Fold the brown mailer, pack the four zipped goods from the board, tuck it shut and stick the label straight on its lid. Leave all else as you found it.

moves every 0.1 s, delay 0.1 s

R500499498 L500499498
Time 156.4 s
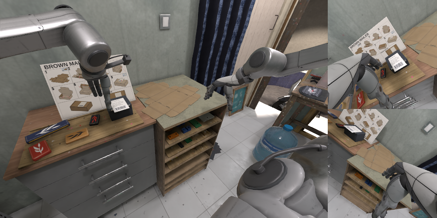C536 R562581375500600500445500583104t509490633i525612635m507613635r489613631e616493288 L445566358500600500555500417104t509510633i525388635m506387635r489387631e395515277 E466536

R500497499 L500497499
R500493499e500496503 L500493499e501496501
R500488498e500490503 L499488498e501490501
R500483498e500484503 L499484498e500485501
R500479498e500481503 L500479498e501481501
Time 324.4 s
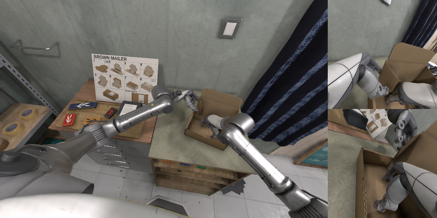C550 R562662346500600500455499589044t512511634i516594636m507547580r489543571e612625247 L548634368572560465455500410016t515473633i517428634m507453578r489457569e427621315 E515550

Ri500497500 L504500500t500486497i501512497m500500497r500500497
Rt501508500 L504500499t500487497i501512497m500500497r500500497
Ri500496500 L505500499t500487496i502512497m500500497r500500497
Ri501496501 L505500499500499500500t500486496i502513497m500500497r500499497
Rt502509500i501495501 L505500499500498500500t500486496m500500497r500499497
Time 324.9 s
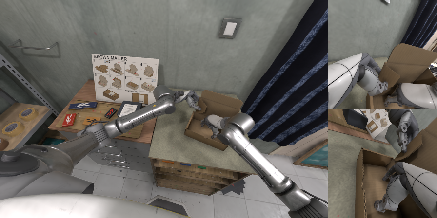C550 R562662346500600500455500589044t512510634i516594635m507547580r489543571e612625246 L550634367572560465456501410001t516463632i518439632m507454573r489456565e429622314 E515550

L504500499500497500500t500486496i502510497m500500497r500499497
Rt502510500i501495501 L503499499500496500500t500486495i502509497m500499497
Ri501494501 L503500498500495500500t500486495i502510497r500499498
L504500498500495500500t499486495m500499499
Ri501493501 L504500499500495500500t499486495i501511496m500499499r500498499
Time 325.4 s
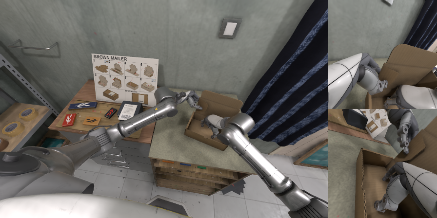C550 R562662346500600500455499589044t512510634i516593636m507547580r489543571e612626246 L551634368574560471463501407000t517460632i519442632m507453568r489455561e432625311 E515550

Ri501493500 L505500499500496500500t499485495i501512496
L505500498500497500500t500485495
Ri502493500 L505501498500498500500t499485495
Lt499484494i502514494
Lt499484494
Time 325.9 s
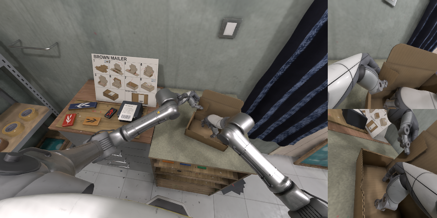C550 R562662346500600500455500590038t513515634i515590635m507547580r489543571e612626247 L552634368576560475468501405000t517459633i518442633m507452568r489453560e435628307 E515550

L501501499t499491497i501508497
Rt501504500 L500501499499502500500t500499500i500501500
Ri503495501 L499501498499504500500t500501500i500499500
Rt501503500 L497501498500505500500
Ri503496501 L496500499500505500500t500501500i500499500
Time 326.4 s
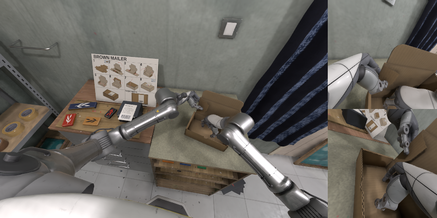C550 R562662346500600500456500590038t513515634i515590635m507547580r489543571e612626247 L551634367575560472465500406000t517461633i518440634m507452568r489453560e434627309 E515550

Rt500502500 L496500499500505500500
Rt500501500 L495501500500505500500t500503499i500497499
L493500500500505500500t499509500i499490500m500501505r500502505
Rt500500501 L487500503t498514500i499484500e484489510
Ri503496501 L478499507500502500500t497518500i498480500m499501509r500501506e478488508
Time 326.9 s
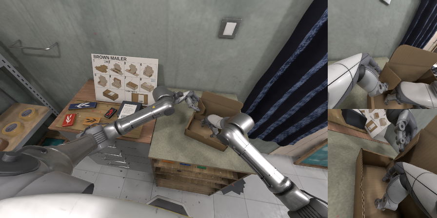C550 R562662346500600501456499590038t513515633i516590635m507547580r489543571e612626247 L548634366572560466456501410010t516469633i517431634m507452570r489454563e428623313 E515550

Rt500499500 L471499512t498513500i499487501m499500507r500501506
Rt500499500 L465500517t499506501i500495501m499500506r500501505
Rt500499500 L469500517t500500501m500500504r500501504
Rt500498500 L483499510
Ri504498501
